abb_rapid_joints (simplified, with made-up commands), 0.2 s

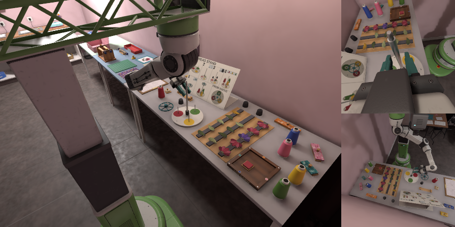R joints -109 60 101 75 -114 -99 116, 567 272 200, 7 -83 -56, -100 -8 0, 36. Torso joints 596. Base. Camera -71 -559 851, 41 68 -61, 82 -57 -8
MoveAbsJ [-109.2,60.2,100.7,74.9,-113.6,-98.7,116.3], v10, fine, tool0;
g_MoveTo 36.1;
Set_torso [596.3];
Set_base [0.0,0.0,0.0];

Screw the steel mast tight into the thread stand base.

MoveAbsJ [-111.4,64.5,99.0,84.8,-111.2,-96.0,109.2], v200, fine, tool0;
Set_base [0.1,-0.2,0.0];
